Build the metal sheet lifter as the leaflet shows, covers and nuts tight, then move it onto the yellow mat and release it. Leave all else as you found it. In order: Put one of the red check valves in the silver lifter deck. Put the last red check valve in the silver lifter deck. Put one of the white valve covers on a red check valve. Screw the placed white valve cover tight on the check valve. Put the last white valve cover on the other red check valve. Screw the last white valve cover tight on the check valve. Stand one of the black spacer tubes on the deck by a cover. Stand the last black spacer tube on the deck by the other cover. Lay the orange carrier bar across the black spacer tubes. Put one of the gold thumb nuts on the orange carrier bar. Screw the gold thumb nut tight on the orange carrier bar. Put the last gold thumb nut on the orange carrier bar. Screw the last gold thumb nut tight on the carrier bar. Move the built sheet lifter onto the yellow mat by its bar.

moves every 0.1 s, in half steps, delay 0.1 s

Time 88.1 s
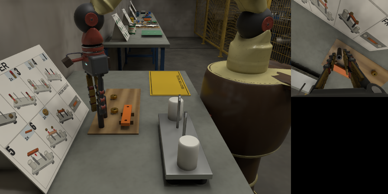C524 R461580412501600501443500582023e536446444

hold
hold
hold
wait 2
R500476502
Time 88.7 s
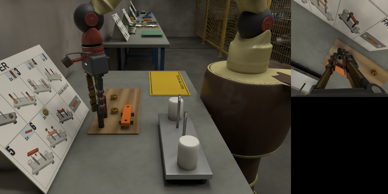C524 R461580412501600501443500582018e536446443

R502450502
R509422496500498502500
R520406489500496500500
R536402478500492500500
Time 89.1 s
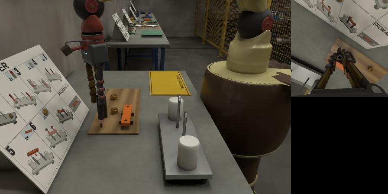C524 R462569411500600501442499582018e540441445

R551410470500488498500
R563422461500486498500
R570430456500484498500
R577440452500482498500
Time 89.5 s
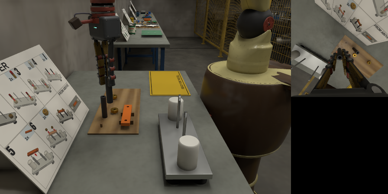C524 R473552404500600501436500577018e553431446

R581446449500482498500
R585454448500482498500
R585460448500480498500
R587466448500480498500
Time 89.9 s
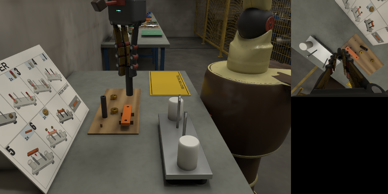C524 R490542393500600501426499567018e566425445

R588472446500480498500
R590478443500480498500
R592486443500480498500
R588498446500480498500
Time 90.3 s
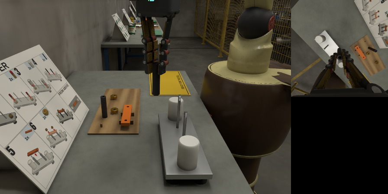C524 R509537381500600501417499556018e576421445

R581508451500482498500
R562520464498486498500
R536528480498492498500
R515520495
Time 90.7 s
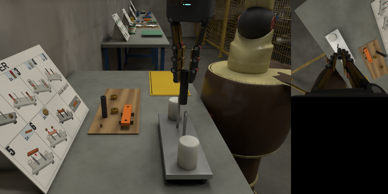C524 R524540371500600501411499546018e582420442

R504506501
hold
hold
R502496502
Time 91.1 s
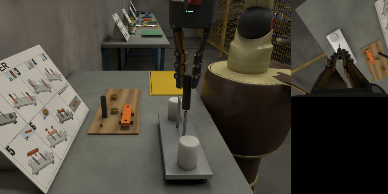C524 R524542371500600501411500545018e582421441

hold
R503500503
R503506505
R503508505
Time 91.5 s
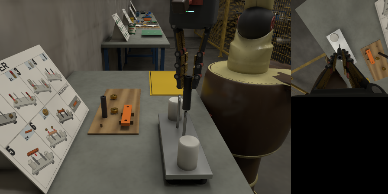C524 R525542371500600501411500545018e582421441

R501508504
R500508502
R500508502
R501504504
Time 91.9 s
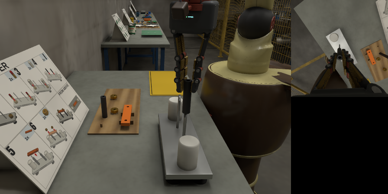C524 R525545371500600501411500545018e581422441

hold
R503496503
hold
Re489498488
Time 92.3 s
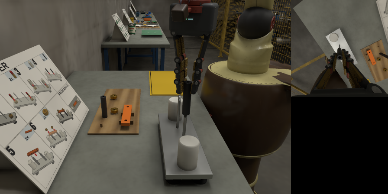C524 R525545371500600501411500545018e581422440

hold
R500508502
R501528504
R501552504
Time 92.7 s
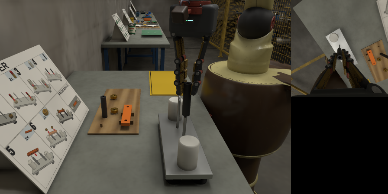C524 R525547371500600501411500545018e580421440

R501568504
R503578503
R503578503
R503566503
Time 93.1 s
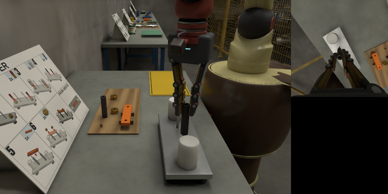C524 R525562371501600501411500545018e576426434

R501550504
R501530504500500500515
hold
hold
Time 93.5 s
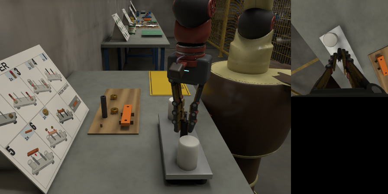C524 R525572371501600501411500545018e572430429

hold
hold
hold
hold
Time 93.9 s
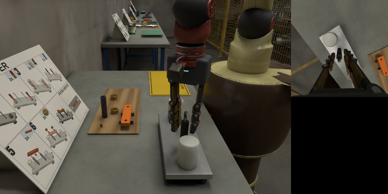C524 R525572371501600501411500545033e572431429

hold
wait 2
R503474503
R503448503
R500420502
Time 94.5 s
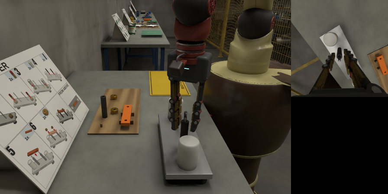C524 R525569371501600501411500545033e572430430

R497408507
R480412521500504500500
R460428540500510500504
R437450557500518500500
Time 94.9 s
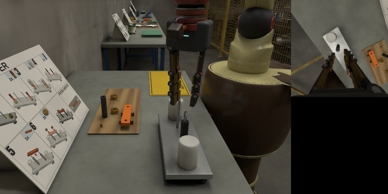C524 R522552374500600501412500547033e578424438

R423468570500522500503
R421484577502522500500
R419492577502522500504
R419500577500522500500
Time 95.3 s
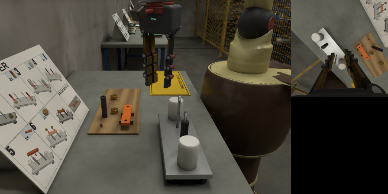C524 R506546388501600501420500560037e575422444

R419506577500522502500
R421514579502522502500
R421518579502522502500
R421524577502522502500
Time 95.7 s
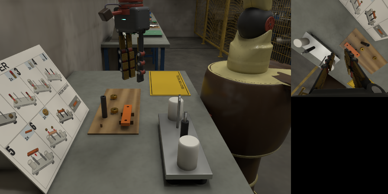C524 R489549404502600500431501572037e566424448

R420528575500522502500
R422536575500522502500
R426542572501520504500
R433554566503518503500
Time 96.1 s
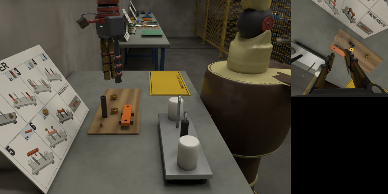C524 R472555419502600500443501582037e555429451

R443562558502516502500
R462560539500512502500
R480548521
R496526509
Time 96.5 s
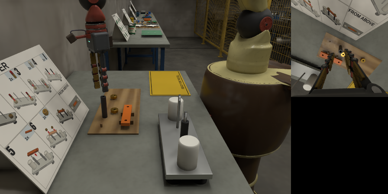C524 R461568429502600500452501588037e543437453

hold
hold
hold
hold
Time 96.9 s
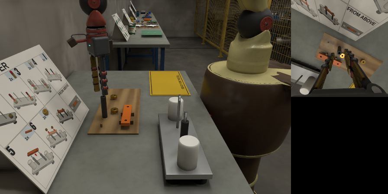C524 R461570430501600500452500588037e541438453

hold
hold
R502498500500502500500
hold
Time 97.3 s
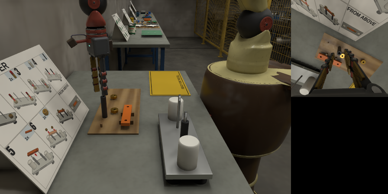C524 R461570429501600500452500588037e541438453

R500498502500500500500
hold
hold
R502510502500500500503
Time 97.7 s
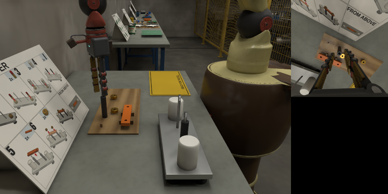C524 R461571429501600501452500588037e541438453

R503524503500500500496
R503534503
R500534502500500500495
R502528502500500500504
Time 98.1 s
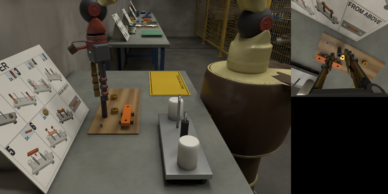C524 R461576430501600501452500588039e539441453

R502520502500500502490
R502508502498500502492
hold
R501496504500500500500
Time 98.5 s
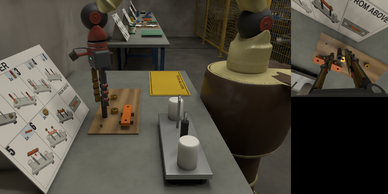C524 R461581429501600500452500588039e537443452

R500496502500500500474
hold
hold
hold
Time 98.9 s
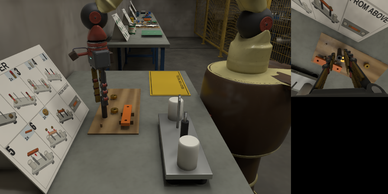C524 R461580429501600500452500588032e537443452

hold
hold
hold
hold
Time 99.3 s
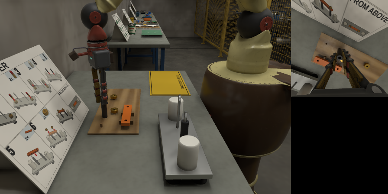C524 R461580429501600500452500588018e537443452

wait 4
R503496503
hold
hold
hold
R500476502
R502452502
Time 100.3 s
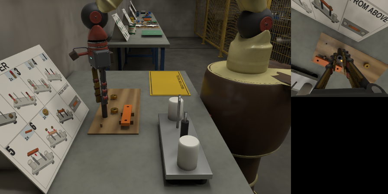C524 R461580430501600500452500588018e537443452

R510424498500498500500
R519410494500494500500
R533404484500490500500
R548410477502486498500
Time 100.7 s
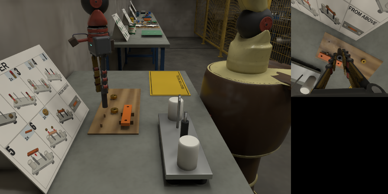C524 R462567429500600500450500587018e544436453

R563420468502482498500
R570430464500478498500
R578440462500476498500
R582446461500476498500
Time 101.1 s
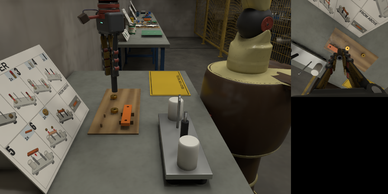C524 R474550422500600501440499580018e558426454

R587452458500476498500
R589458456500474498500
R591466455500472498500
R591472455499472496500
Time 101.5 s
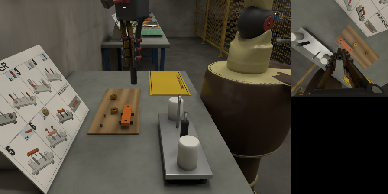C524 R492541413499600501427499568018e573420455

R593478457499472496500
R593486457500472498500
R591498457500474498500
R583508459498476498500
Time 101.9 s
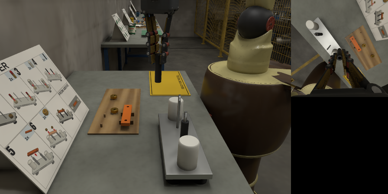C524 R511536404499600502415499552018e585416457

R561520472497482497500
R536526486500488498500
R515520495
hold
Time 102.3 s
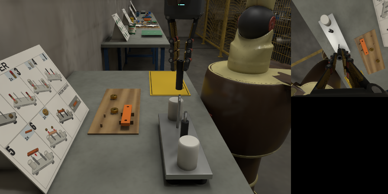C524 R524540397500600501408499540018e589416456

hold
hold
hold
hold
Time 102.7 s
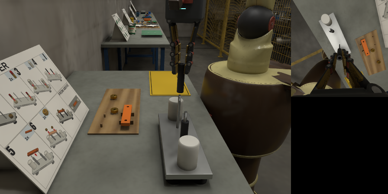C524 R525541397500600501408500540018e589416456

R500502502
R501506504
R501508504
R503506503
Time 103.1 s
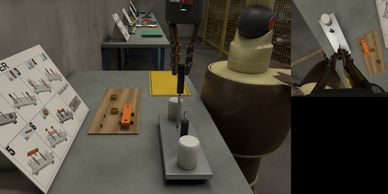C524 R525542397500600502408500540018e589416455

R503508503
R502508502
R500506502
hold
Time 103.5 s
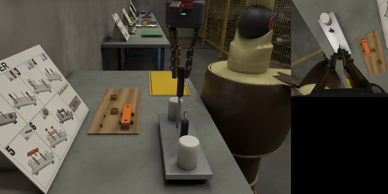C524 R525545397500600502408499540018e588417455

hold
hold
hold
R503516503
R503540503
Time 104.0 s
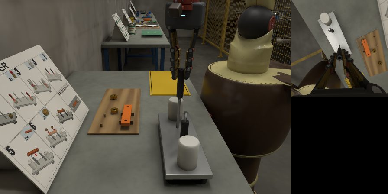C524 R525545397500600502408499540018e588417455

R501564504
R500574502
R500578502498500500500
R503574503
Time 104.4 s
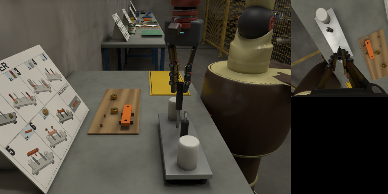C524 R524558397501600502408500540018e582420449

R503560505
R503540503498500500515
R503518503
hold
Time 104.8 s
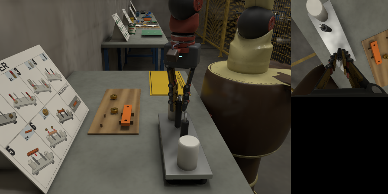C524 R525571397501600501408500539018e576425444

hold
hold
hold
hold
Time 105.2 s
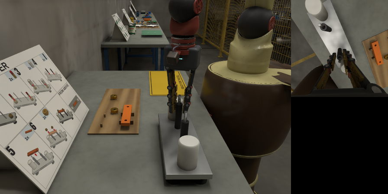C524 R525572397501600501408500539029e576425444

R500498502
hold
hold
hold
R500474502
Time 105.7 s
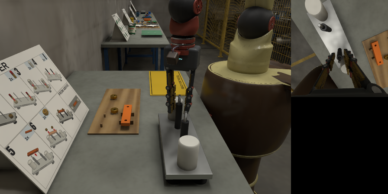C524 R525572397501600501408500539033e576425444

R500450502
R500424502
R499416506500500500505
R485424514500496500500
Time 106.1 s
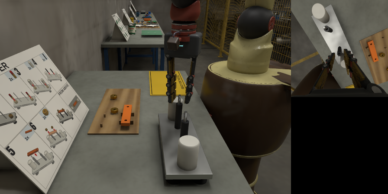C524 R525561397500600500408500539033e580422448

R467446526502490500509
R437470541502484500500
R418492553500478500515
R411512561500476500500
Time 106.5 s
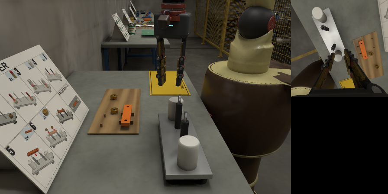C524 R515552403500600501405500531039e582419453

R415526562500476500507
R421538558500476500500
R422548554500478502500
R427562551501480504500
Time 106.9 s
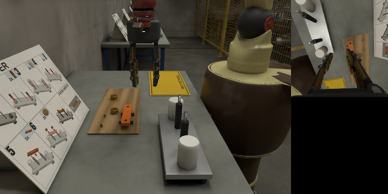C524 R497558415501600500401501514050e570423452

R437572547500482502500
R451584537500486502500
R463586527501490504500
R481574516501494504500
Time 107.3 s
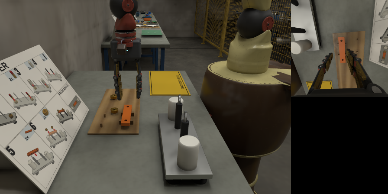C524 R484574423501600501400501503050e555431451

R494554510
R501526504500498502500
hold
R502498502
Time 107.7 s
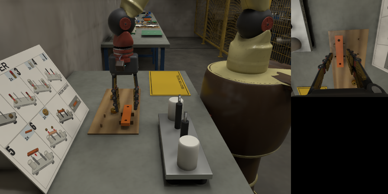C524 R482584424501600501400501500050e547437449

hold
hold
hold
R500514502498500500495
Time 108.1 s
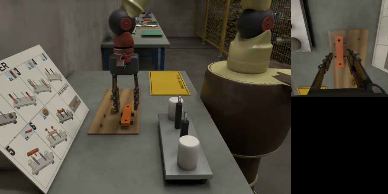C524 R482584424500600501400500500050e547438449

R500530502498500500492
R503534503500500500500
R502526502
R502512502
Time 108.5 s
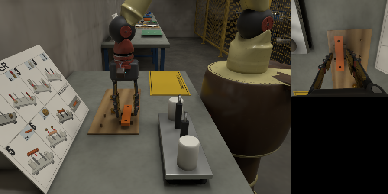C524 R482590424500600501400500500047e545440448

hold
hold
R501496504500500500479
R500498502
